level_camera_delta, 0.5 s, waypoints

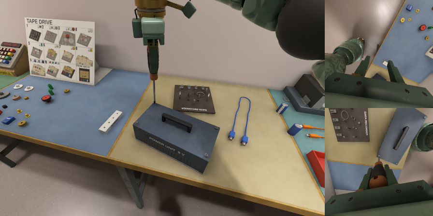R -26 181 374, -1 100 0, 12 0 -99, 33. L -360 132 235, 0 100 0, 0 0 100, 50. Base. Head 0 43. Camera 1256, 0 68 73, 100 0 0

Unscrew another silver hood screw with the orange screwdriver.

R501501500502373500468 L500499500 B500500500
